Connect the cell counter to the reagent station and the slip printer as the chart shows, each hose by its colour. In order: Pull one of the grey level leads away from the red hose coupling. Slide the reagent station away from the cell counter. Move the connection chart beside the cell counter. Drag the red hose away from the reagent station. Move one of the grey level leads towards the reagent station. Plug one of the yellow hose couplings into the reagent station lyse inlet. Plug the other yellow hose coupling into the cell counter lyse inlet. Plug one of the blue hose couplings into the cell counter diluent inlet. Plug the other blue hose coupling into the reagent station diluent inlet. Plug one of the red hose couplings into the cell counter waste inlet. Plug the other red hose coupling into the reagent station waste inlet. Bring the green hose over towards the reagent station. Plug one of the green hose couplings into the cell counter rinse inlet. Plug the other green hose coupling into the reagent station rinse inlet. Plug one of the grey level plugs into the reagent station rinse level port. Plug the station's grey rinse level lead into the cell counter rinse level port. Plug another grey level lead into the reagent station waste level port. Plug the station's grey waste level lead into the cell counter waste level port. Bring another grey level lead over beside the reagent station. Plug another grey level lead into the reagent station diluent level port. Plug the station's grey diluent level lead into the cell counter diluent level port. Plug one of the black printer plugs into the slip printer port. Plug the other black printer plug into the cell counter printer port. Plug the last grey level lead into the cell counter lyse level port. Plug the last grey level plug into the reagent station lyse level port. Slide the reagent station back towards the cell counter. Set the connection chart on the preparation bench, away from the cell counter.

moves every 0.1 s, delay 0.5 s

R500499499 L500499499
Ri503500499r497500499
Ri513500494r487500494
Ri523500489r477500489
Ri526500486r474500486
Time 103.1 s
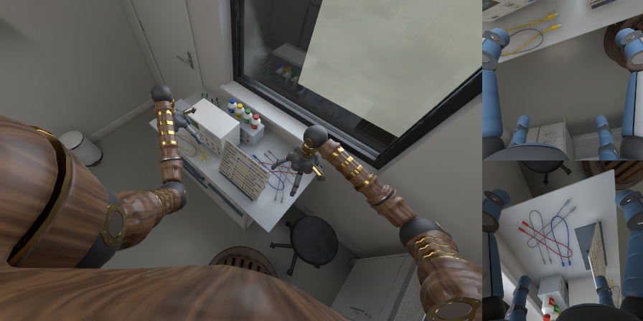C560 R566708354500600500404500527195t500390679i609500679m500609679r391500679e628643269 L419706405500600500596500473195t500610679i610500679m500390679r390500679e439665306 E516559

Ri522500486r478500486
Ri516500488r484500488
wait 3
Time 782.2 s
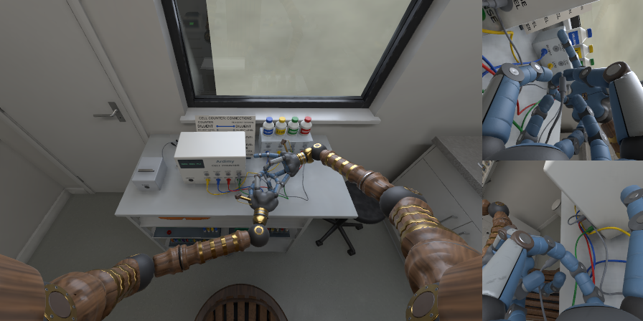C551 R527692388407527474526596507000t500493663i616500677m500508663r385500677e618630314 L529692379518512598451415519051t500536679i535500679m500465679r465500679e419671275 E500550

Lt500495500i495500500m500505500r505500500
Lt500495500i495500500m500505500r505500500
Lt500495500i495500500m500506500r505500500
Lt500495500i495500500m500506500r505500500
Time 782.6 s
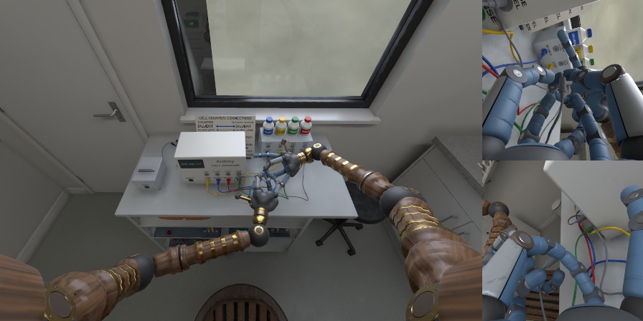C551 R527692388407527474526596507000t500493663i616500677m500508663r385500677e618630314 L529692379518512598451415519040t500530679i530500679m500470679r470500679e419671275 E500550

Lt500495500i495500500m500506500r505500500
Lt500495500i495500500m500506500r505500500
Lt500495500i494500500m500506500r506500500
Lt500495500i494500500m500506500r506500500
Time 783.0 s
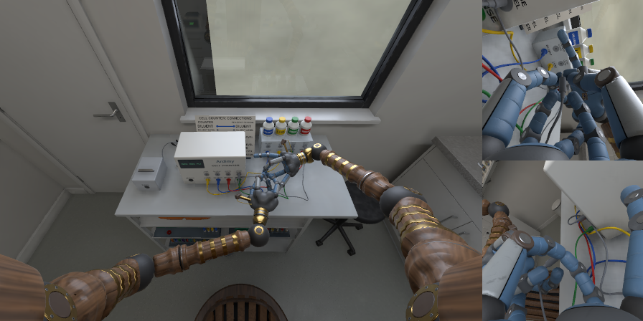C551 R527692388407527474526596507000t500493663i616500677m500508663r385500677e618630314 L529692379518512598451415519027t500523679i524500679m500476679r476500679e419671275 E500550

Lt500495500i494500500m500507499r506500500
Lt500500499i494500499m500502498r502500499
Lt500497498i495500497m500506496r505500497
Lt500493496i490500494m500512494r511500494
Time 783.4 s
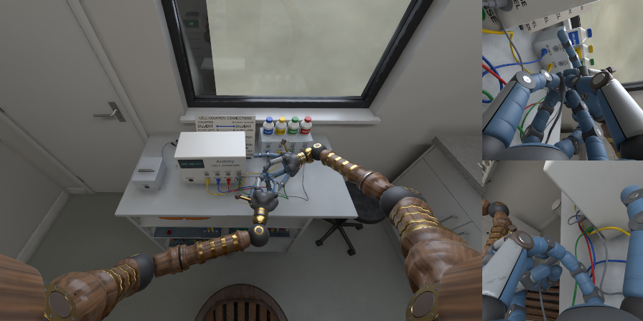C551 R527692388407527474526596507000t500493663i616500677m500508663r385500677e618630314 L529692379518512598451415519014t500517679i518500679m500483680r482500679e419671275 E500550

Lt500489495i487500492m500516492r515500492
Lt500492496i489500494m500513493r512500493
L499499499
Lr512499493
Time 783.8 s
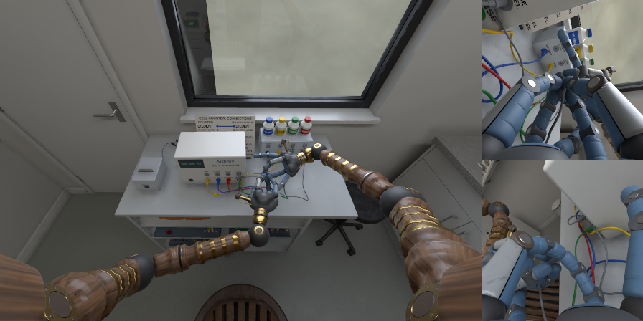C551 R527692388407527474526596507000t500493663i616500677m500508663r385500677e618630314 L529692379518512598451415519010t500515680i514500680m500485680r485500680e419671275 E500550

Li489500493m499513492
Lt500492495m499514492
Li488501493r513500493
Rt500504497m500493494
Rt500501500m500499500 Lt500491495m500515492r514500492
R499499500t500499500m500501500
Rt500498500m500502500 Li487500493
Rt500497500m500503500 Lm499515492
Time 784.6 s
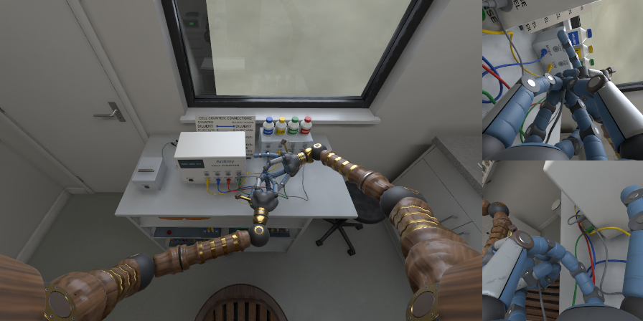C551 R527692388407527475526596507000t500493663i616500677m500508663r385500677e618630314 L529692379518512598451415519008t500513679i513500679m500486679r486500679e419671275 E500550

Rt500496500m500504500 Li486500492
Rt500493500i512500494m500508500r487500494 Lt500490495m499516491r515500492
Ri517500491m500506500r480500489
Ri517500490r477500486
Ri516500489r484500489 Lt500489494i485500491r515499491
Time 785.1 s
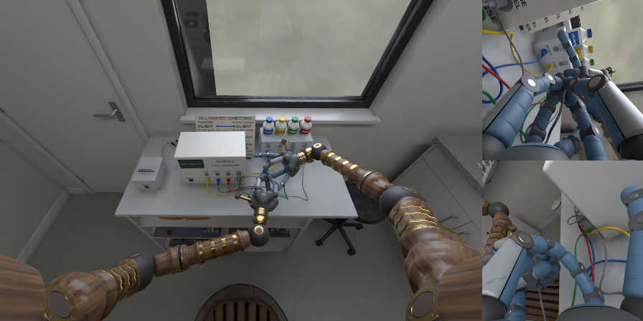C551 R527692388407527474526596507000t500491663i616500677m500509663r385500677e617630314 L529692379518512598451415519007t500513679i514500679m500486679r486500679e419671275 E500550

Ri514500489r487500490
R499499500i511500491
R499498503
R499498507i503500497r497500498
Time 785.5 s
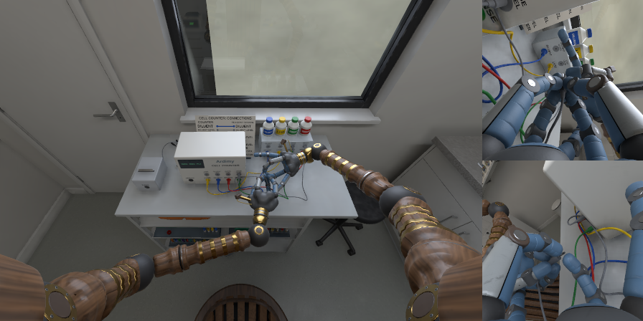C551 R527692388407527474526596507010t500485663i625500673m500515663r375500673e617630314 L529692379518512598451415519007t500513679i513500679m500487679r486501679e419671275 E500550

R506496509i502500499
R517493508
R521483508503499497500 L496494499500500503500
R515470509509498492500r498500498 L492486498500500507500
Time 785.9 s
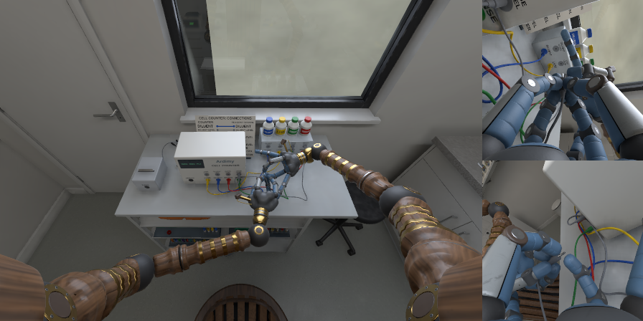C551 R527692389407527474526596507013t500484663i643500659m500516663r356500659e617630315 L529692379518512598451415519007t500513679i513500679m500487679r486500679e419671275 E500550

R503463510513496488500e523465507 L486480498499500510500
R489464509514495487500e517462512 L480478498499500513500
R479469508514495488500e509465515 L477482498499501515500
R476474508513495488500 L475488498499501516500
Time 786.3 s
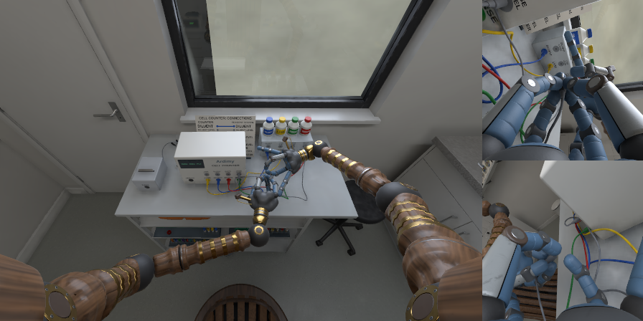C551 R532690392407528474527596508013t500484663i647500657m500516663r356500659e617627317 L529692379518512598452415519007t500513679i513500679m500487679r486500679e418670275 E500550

R475477509513494488500 L475494498499501517500
R475480509513493487500 L476497498498501516500
R476482509512493487500 L477500498498501516500
R476482509512493487500 L477500498498501516500
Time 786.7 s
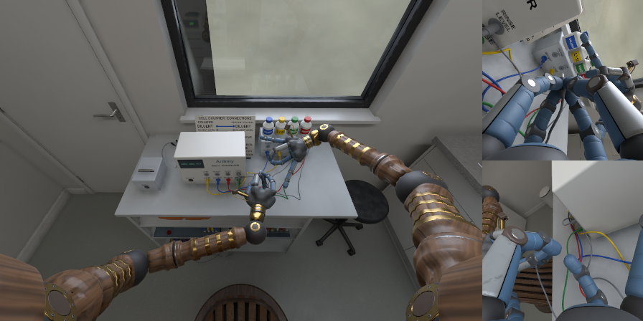C551 R531676397415547476541587527013t500484663i646500657m500516663r356500659e626611320 L522684378516516597467408521007t500513679i513500679m500487679r486500679e410667280 E500550

R475483509512492487500e479464524 L478501498498501516500e485489508
R474484508511492487500e475464524 L478502498498501516500
R474485509511492487500e470467524 L478503498498501516500
R475486509510491487500e466468523 L478504498498502516500
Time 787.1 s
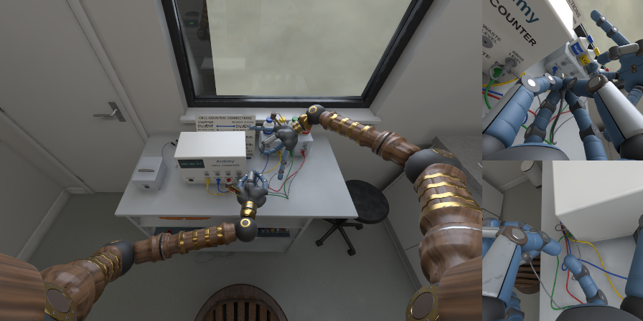C551 R522668402428567480552571548013t500484663i646500658m500516663r356500659e624596329 L512682377513522597491403524007t500513679i513500679m500487679r486500679e401661285 E500550

R474486509509490487500 L478505498497502516500
R473486509509490486500 L478506498497502515500
R472487510509490486500 L480508498497503515500
R471488511508490486500 L481511498497503516500
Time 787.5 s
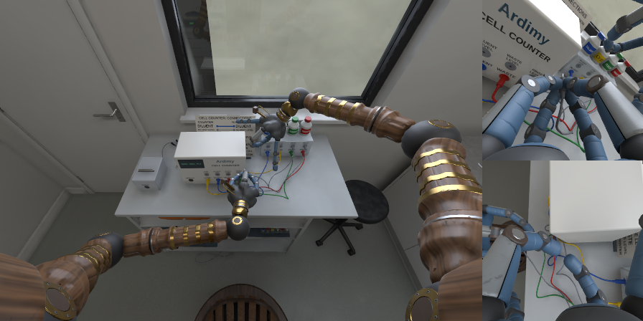C551 R512662406445582485557550565013t500484663i646500658m500516663r356500659e614581338 L502683377509528596516405526007t500513679i513500679m500487679r486500679e394655289 E500550

R470492511507490485500e441482516 L483516498497503516500
R468497512507490485500e436485513 L485520499497503516500i486501492r515501492
R469508511507489486500e436497510 L487524502496503515500
R474524509506489486500e436509506 L491527505496503515500e505495510
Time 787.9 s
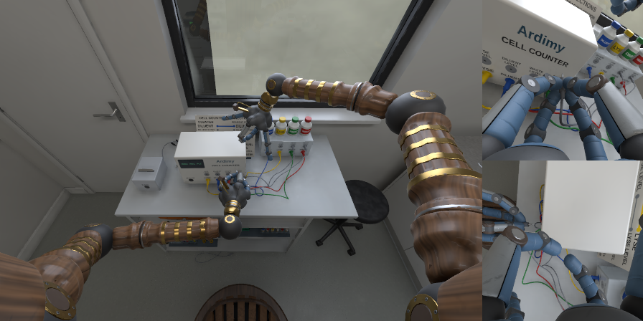C551 R501657411465593490554529579013t500484663i646500658m500516663r356500659e597568347 L493686376505533594539413529007t500513679i513500679m500487679r486500679e387649293 E500550

R484533505504492488500 L495526508497502512500e507499508
R494531501503496493500 L499522510m501517490r515499491
R501521499 L501513508
R503509498
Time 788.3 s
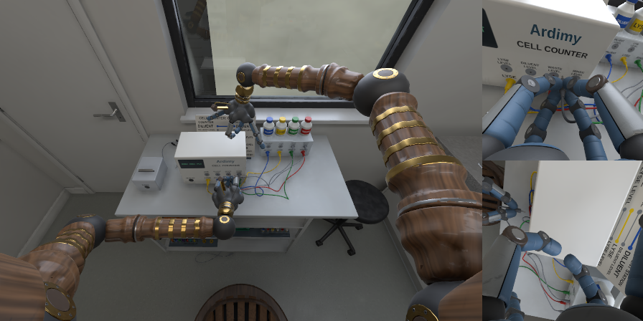C551 R489655417487599497545509589013t500484663i646500658m500516663r356500659e572562352 L486694376501538592560426530006t500513679i513500678m499487679r487500679e385644298 E500550

R502501498 L501500498
L500499498
hold
hold
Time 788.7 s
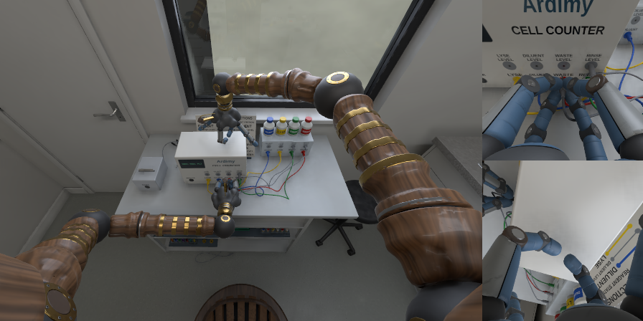C551 R483667419501600501536499593013t500484663i646500658m500516663r356500659e559568352 L484705380498541591570436531006t500513679i513500678m500487679r487500679e389644300 E500550

hold
R502499498 L503499500
hold
R502499498
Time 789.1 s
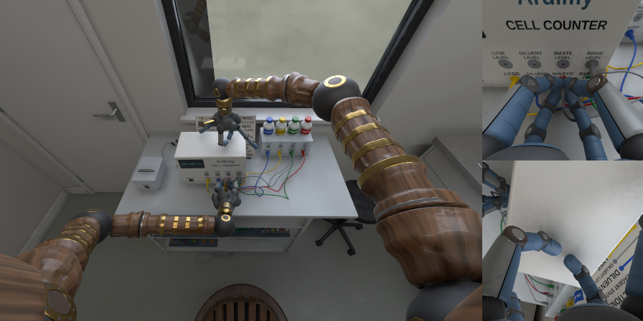C551 R483669419501600501536498593013t500484663i646500658m500516663r356500659e558568353 L483706380498542591570436531006t500513679i513500678m500487679r487500679e387644300 E500550

hold
hold
hold
hold
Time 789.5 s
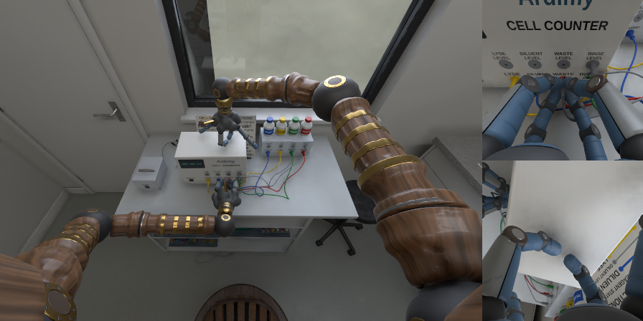C551 R483669419501600501536499593013t500484663i646500658m500516663r356500659e559568352 L484706380498542591570436531006t500513679i513500678m500487679r487500679e388644300 E500550

hold
hold
hold
hold
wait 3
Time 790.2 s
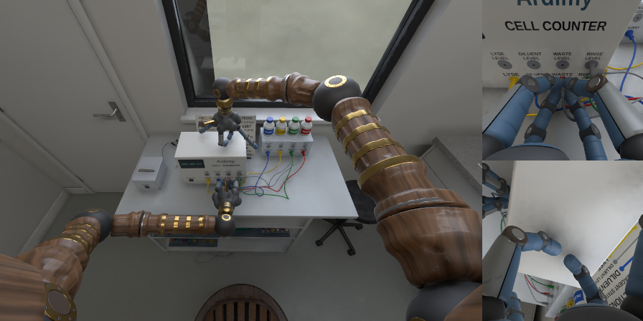C551 R483669419501600501536499593013t500484663i646500658m500516663r356500659e559568352 L484706380498542591570436531006t500513679i513500678m500487679r487500679e388644300 E500550

hold
hold
hold
hold
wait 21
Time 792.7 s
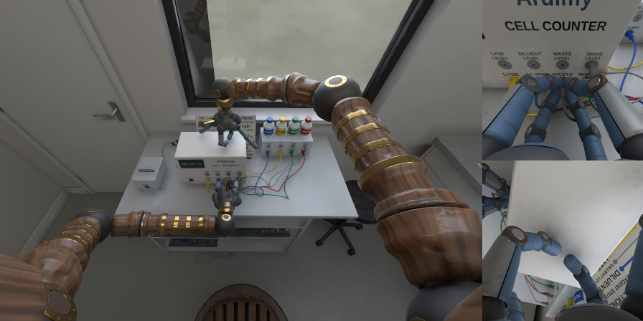C551 R483669419501600501536499593013t500484663i646500658m500516663r356500659e559568352 L484706380498542591570436531006t500513679i513500678m500487679r487500679e388644300 E500550

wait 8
L500500500506501501500
L500501500511502501500
L500502500513502500500
L501501501514502500500
L501501501514501500500
L501501501513501501500
L500500504508501501500
L500499505
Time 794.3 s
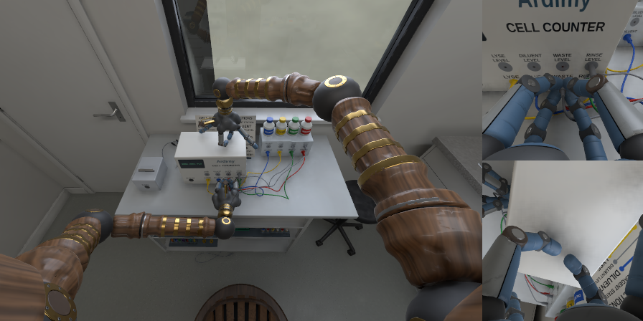C551 R483669419501600501536499593013t500484663i646500658m500516663r356500659e559568352 L484706381499532595571433523006t500513679i513500678m500487679r487500679e389645300 E500550

L501499503
hold
L501499499
hold
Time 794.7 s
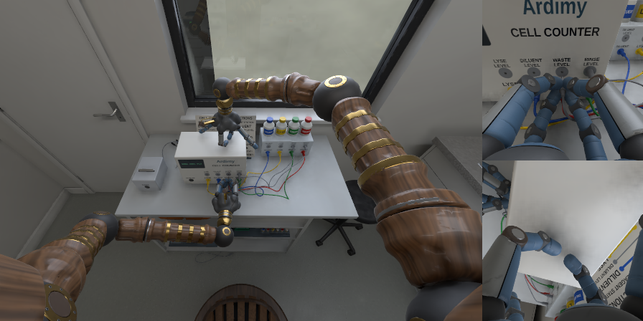C551 R483669419501600501536499593013t500484663i646500658m500516663r356500659e559568353 L484706382501513599572431508006t500513679i513500678m500487679r487500679e393647300 E500550

hold
hold
hold
hold
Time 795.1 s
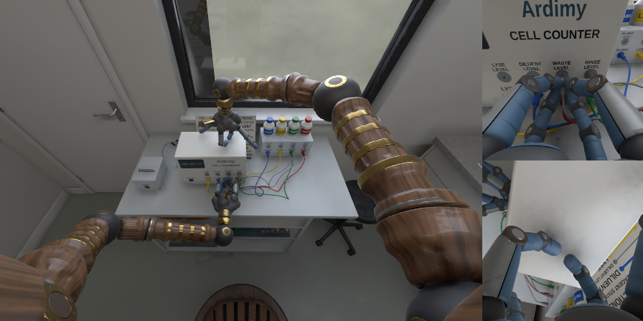C551 R483669419501600501536499593013t500484663i646500658m500516663r356500659e559568353 L484706384501513599572431508006t500513679i513500678m500487679r487500679e393647300 E500550

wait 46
L501499501
L501499503
L500499504
L500499503
hold
hold
L500499500
